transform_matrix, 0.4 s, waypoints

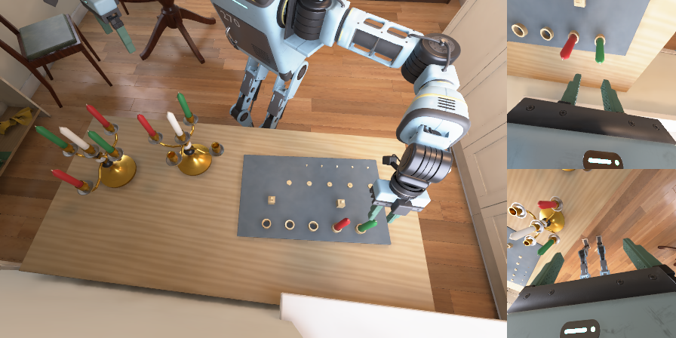R 490 -93 403, 0 0 -100, 0 -100 0, 110. L 324 749 199, 26 18 -95, -55 83 1, 38. Base. Camera 659 614 837, -29 -31 -91, -69 72 -3
right matrix: 1.000 0.000 0.002 0.490 0.000 -1.000 0.002 -0.093 0.002 -0.002 -1.000 0.403; gripper: 0.110
left matrix: -0.791 -0.554 0.261 0.324 -0.523 0.833 0.181 0.749 -0.318 0.006 -0.948 0.199; gripper: 0.038
base: 0.000 0.000 0.000

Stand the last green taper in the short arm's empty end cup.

right matrix: 1.000 0.000 0.001 0.490 0.000 -1.000 0.002 -0.093 0.001 -0.002 -1.000 0.404
left matrix: -0.764 -0.585 0.272 0.318 -0.548 0.811 0.205 0.758 -0.341 0.008 -0.940 0.122
